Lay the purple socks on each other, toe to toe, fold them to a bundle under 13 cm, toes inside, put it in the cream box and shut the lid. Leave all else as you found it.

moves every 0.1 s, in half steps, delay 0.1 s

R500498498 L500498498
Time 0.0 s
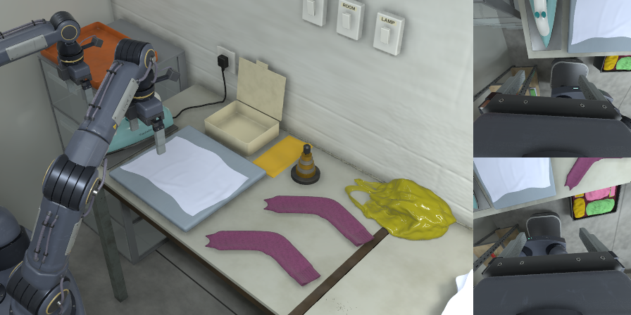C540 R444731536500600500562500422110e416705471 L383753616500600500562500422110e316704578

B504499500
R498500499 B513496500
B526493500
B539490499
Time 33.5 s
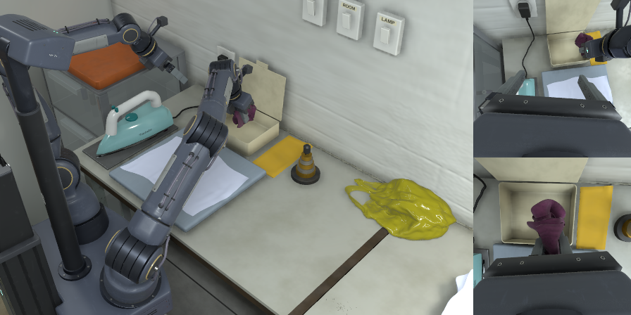C540 R500791641522593531581500441023e477734546 L450751646548582532556500417110e351704592

R498564537
R502570518
R502568508
R501556504
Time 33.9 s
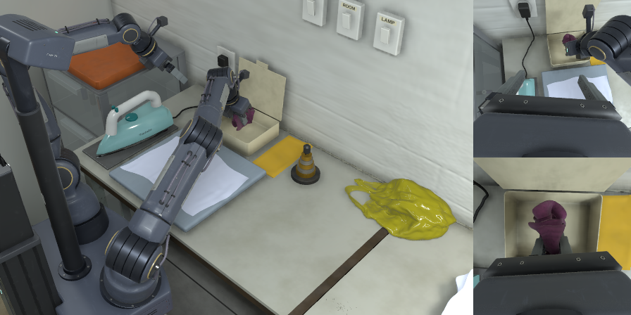C540 R499805653524591533581500441023e474745556 L450751646548582532556500417110e351704592

R500538502502500500540
R500520500500500500540
R500506498500500500540
R500500498500500500540
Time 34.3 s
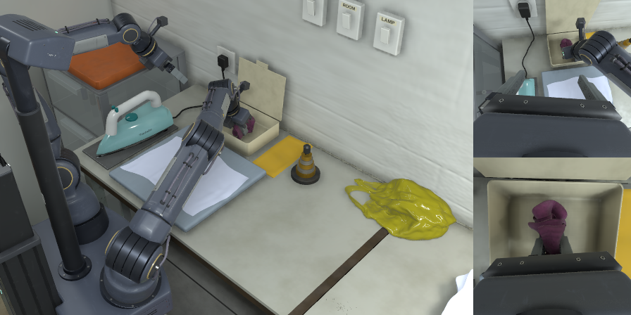C540 R499814654524591533581500441030e475749557 L450751646548582532556500417110e351704592

R500498498500500500540
hold
R499498496
hold
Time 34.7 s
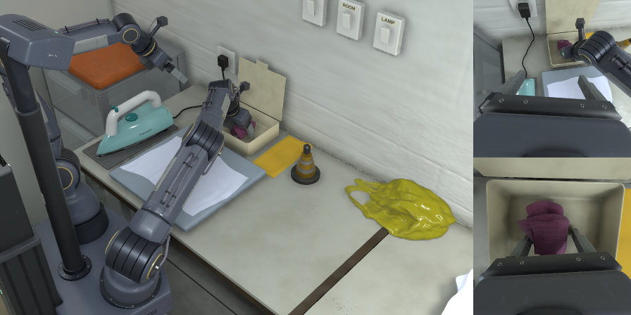C540 R499814654524591533581500441084e474749558 L450751646548582532556500417110e351704592

hold
hold
hold
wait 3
R496472491
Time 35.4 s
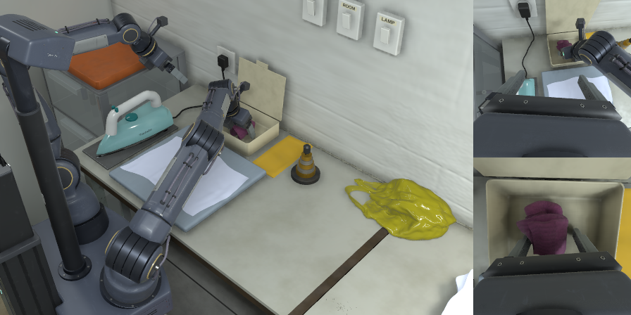C540 R499814654524591533581500441084e475749557 L450751646548582532556500417110e351704592

R491446486
R486424483e499464480
R485420481 L506498499502498500493
R493412469 L541504509503496497500
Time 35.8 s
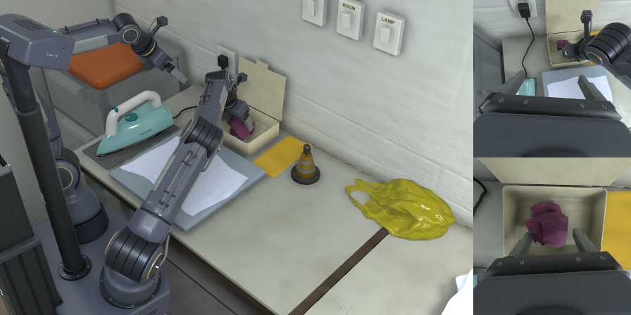C540 R497802651524591533581500441084e474743554 L450751646548582532556500417110e351703592

R500416457500498500505 L578508519506492492486
R514426437500490500500 L598510524510490489500
R522444419500482500510 L600508524510488489492
R528458409500478500500 L600508524510488489500
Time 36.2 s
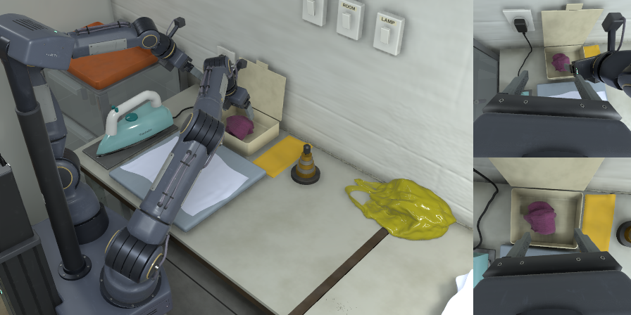C540 R498786641523591534584500445093e476732544 L467753650550577539561501420090e363702596

R529464405500476502505 L602508525510488489493
R530470407500476502500e537470401 L600508526510490489500
R529470405500476500505e531476402 L599508526510490489491
R528470407500476500500 L597508529511488487500
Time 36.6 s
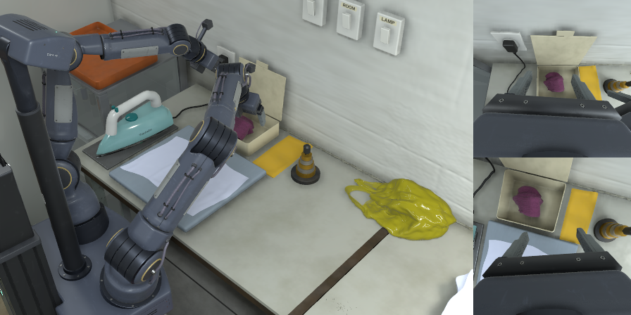C540 R504779620516591539592500461103e484722523 L489755656552571548567501426074e383704599

R528470407500476500504 L592510534511488487500
R527472412500478500500 L583518540
R523474421500480500500 L568522544
R518478436500484500500 L549524542
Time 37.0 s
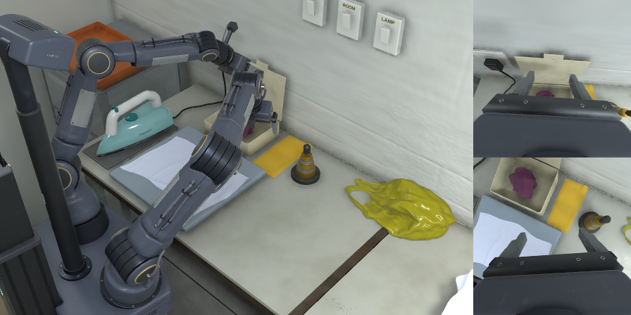C540 R510772601509590541597500478108e486717502 L508759663553565555572500430072e403710601

R514484454500488500500 L532518534
R507492476 L515508519
R500498492 L501500506
R498498499
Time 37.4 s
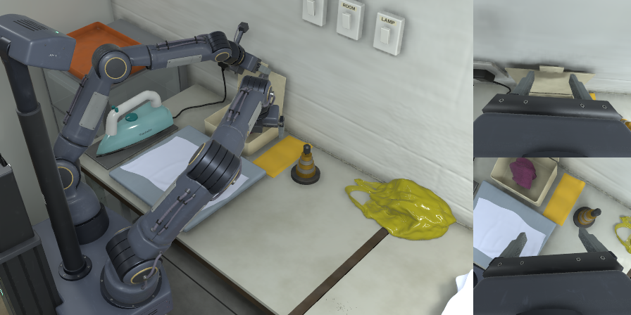C540 R513770593506590542599500485108e485715493 L515762669553565555572500430072e412717605

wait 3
R498500500
L498498500
hold
R498498500
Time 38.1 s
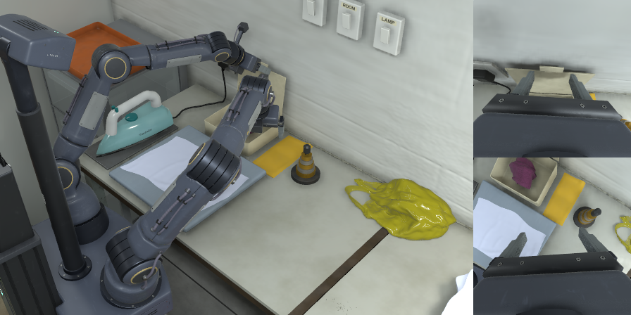C540 R513770593506590542599500485108e485715493 L515762669553565555572500430072e412717605

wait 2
L498498500500498500500
L499498506501496498500
L502498508
L504498507500498500500
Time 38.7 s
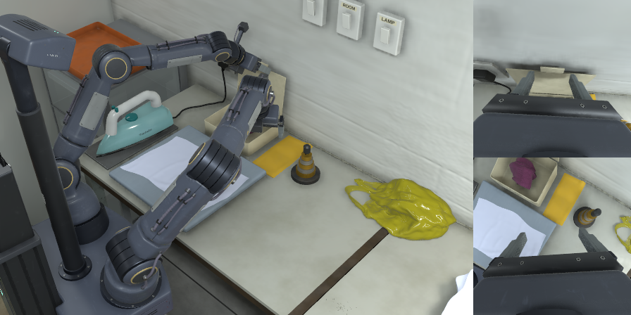C540 R513770593506590542599500485108e485715493 L515762670553564556573500431072e413717605

L506498507
L505498505
L503500505
L504498507
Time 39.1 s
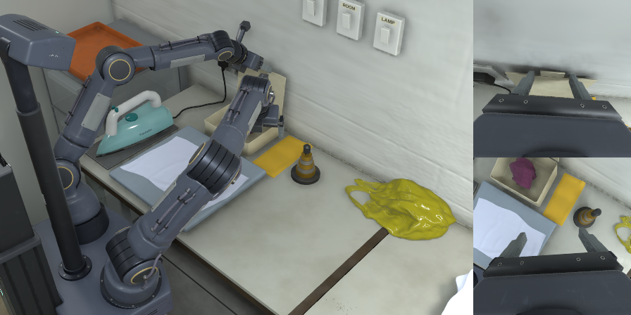C540 R513770593506590542599500485108e485715493 L516762672552564556573500432072e415719606

L503498505
hold
hold
L498498499500500498475
hold
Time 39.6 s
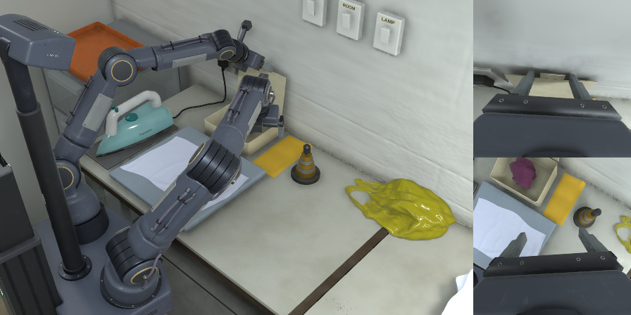C540 R513770593506590542599500485108e485715493 L517762673552564556573500432071e416720606

hold
hold
hold
hold
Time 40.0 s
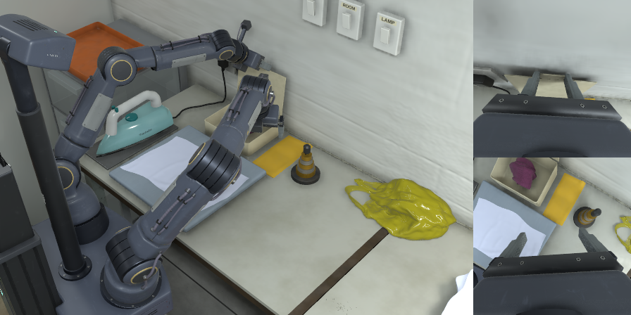C540 R513770593506590542599500485108e485715493 L517762673553564556573500432050e415720606

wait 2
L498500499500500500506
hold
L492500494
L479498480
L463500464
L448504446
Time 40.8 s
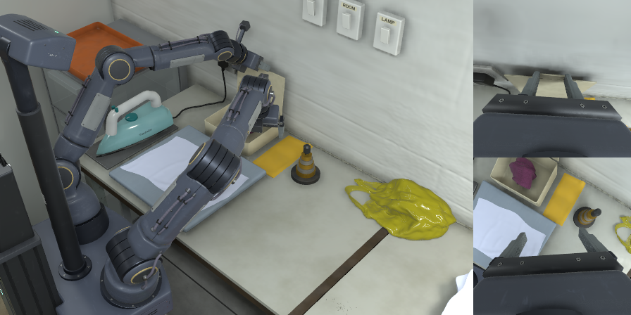C540 R513770593506590542599500485108e485715493 L516762672553563556573500432050e413718605

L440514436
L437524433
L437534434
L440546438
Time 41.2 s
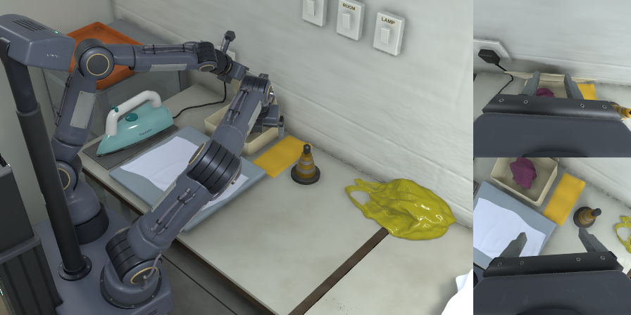C540 R513770593506590542599500485108e485715493 L504764658553563556573500432050e402708597

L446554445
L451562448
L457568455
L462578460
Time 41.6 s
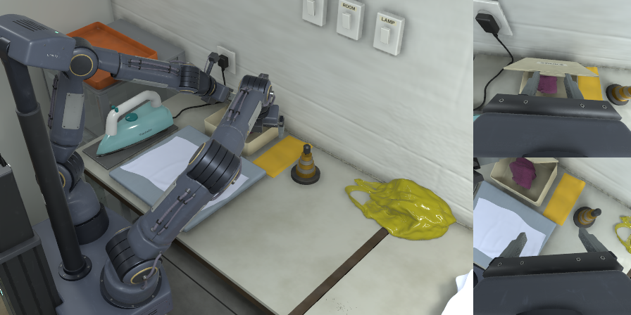C540 R513770593506590542599500485108e485715493 L492776646553564556573500432050e395703589

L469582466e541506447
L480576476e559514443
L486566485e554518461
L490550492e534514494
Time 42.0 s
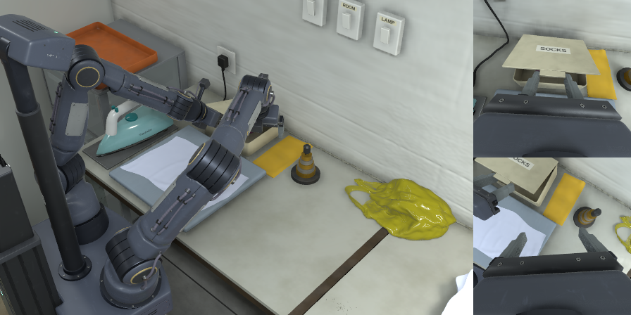C540 R513770593506590542599500485108e485715493 L485793639553564556573500432050e403704577

L493534496500500500514
L496514499
L496504499
hold
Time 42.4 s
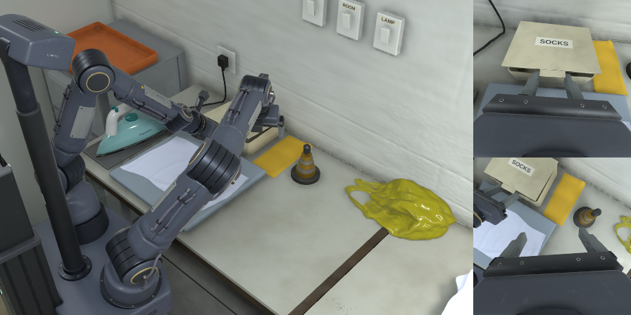C540 R513770593506590542599500485108e485715493 L484801638553564557573500432050e407706577

hold
hold
L500492502
L503474503
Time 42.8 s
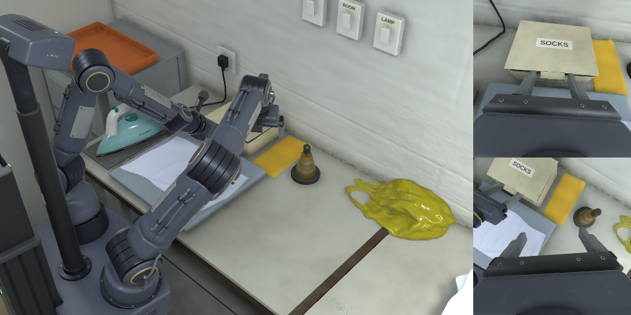C540 R513770593506590542599500485108e485715493 L484801638552564556573500432064e407706577

L511466510
L521478522
L526496531e523512517
L520510524e529514510
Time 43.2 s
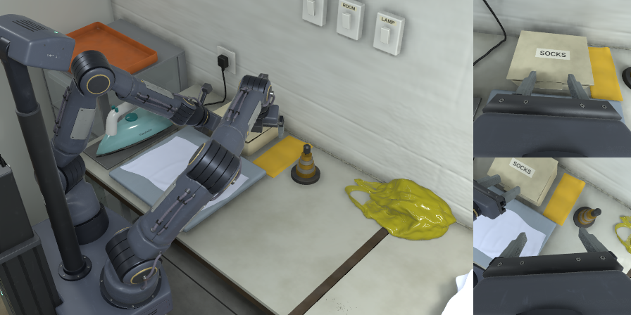C540 R513770593506590542599500485108e485715493 L488796641552564556573500432064e407706575

L511514512e528514496
L503514503e526514488
L500514500e520510489
L498518499
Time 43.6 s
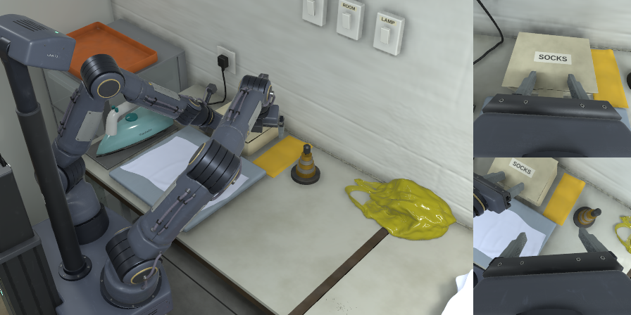C540 R513770593506590542599500485108e485715493 L490799644553564557573500432064e413709575

L496522499
hold
hold
L496512499497500503500
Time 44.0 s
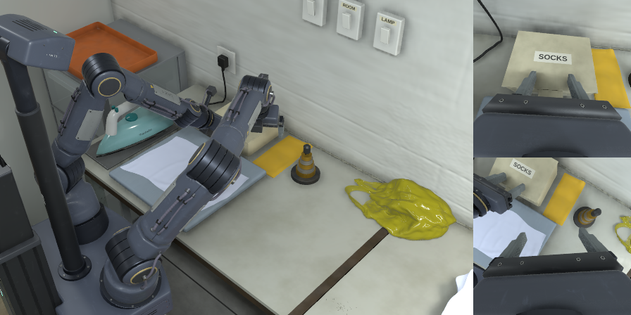C540 R513770593506590542599500485108e485715493 L490800644553563557573500432064e413709577

hold
hold
hold
L495488497e492496494
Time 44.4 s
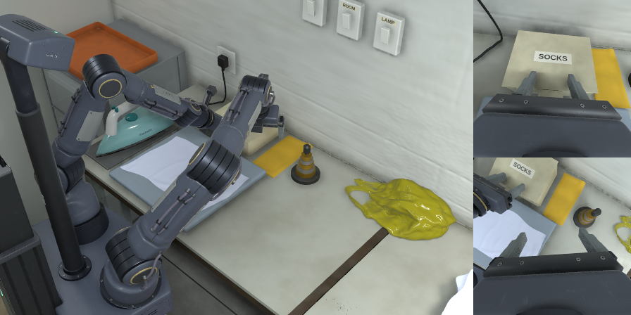C540 R513770593506590542599500485108e485715494 L490800644553563557573500432064e414710576

L492466494
L486442491498502500503
L467430489497502503500
L454432488494508510516
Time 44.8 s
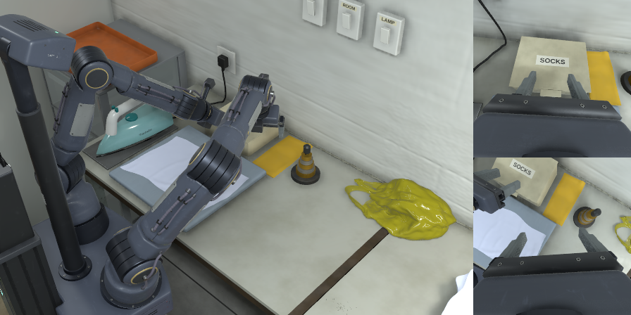C540 R513770593506590542599500485108e485716493 L489794643552564556573500432064e405706580

L443442486489514515500
L435452486484518520529
L431456485484520520500
L429458486484520520514
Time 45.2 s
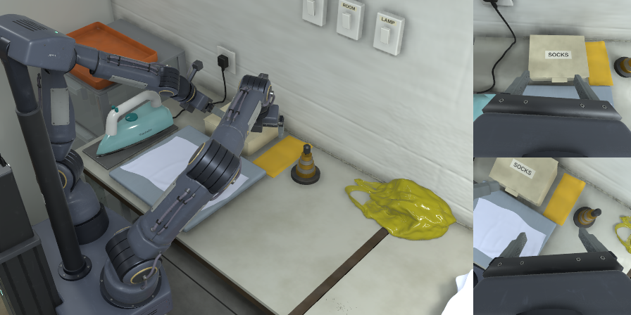C540 R513770593506590542599500485108e485715493 L476779640549575544565501424093e381702593

L429460488484518520500
L440464487486516518505
L452472489489514513500
L470484493494508508500
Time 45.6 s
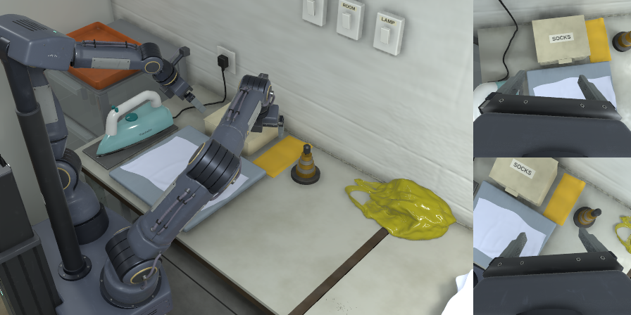C540 R513770593506590542599500485108e485715493 L462771637544585529555501416110e365702595

hold
L496498499
hold
hold
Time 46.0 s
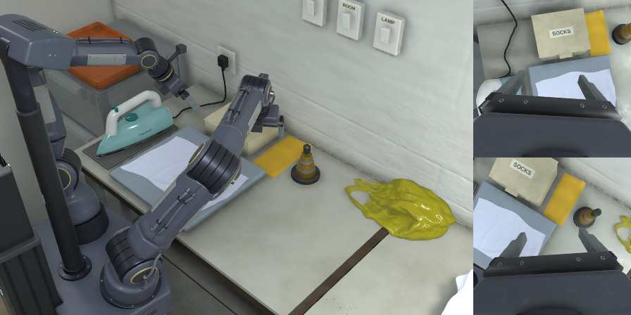C540 R513770593506590542599500485108e485715493 L459770637542587527553500415110e362702595

hold
hold
hold
hold
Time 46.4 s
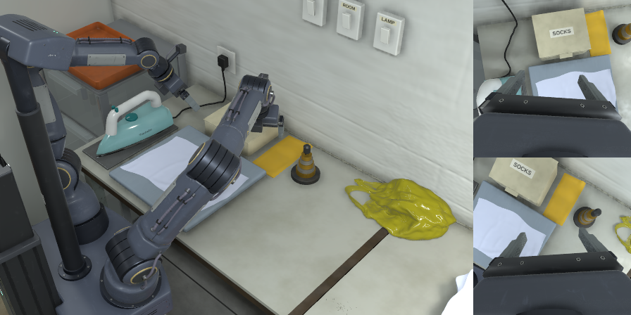C540 R513770593506590542599500485108e485715493 L459770637542587527553500415110e362702595

hold
hold
hold
hold
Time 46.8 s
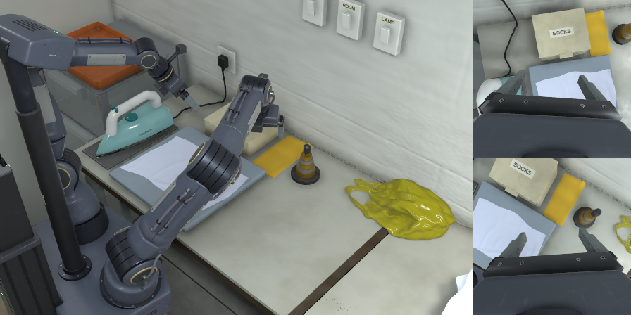C540 R513770593506590542599500485108e485715493 L459770637542587527553500415110e362702595

done
